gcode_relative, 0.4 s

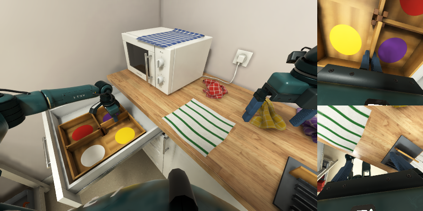R 361 -255 348, 0 -1 -100, 1 -100 1, 110. L 521 321 74, 1 -1 -100, 66 75 0, 7. Base. Head 8 42. Camera 112 12 584, 73 10 -67, 14 -99 0

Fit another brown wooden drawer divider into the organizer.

T2 G91 G1 X0.2 Y0.2 Z-10.5 A0.0 B0.0 C0.0 S0.4
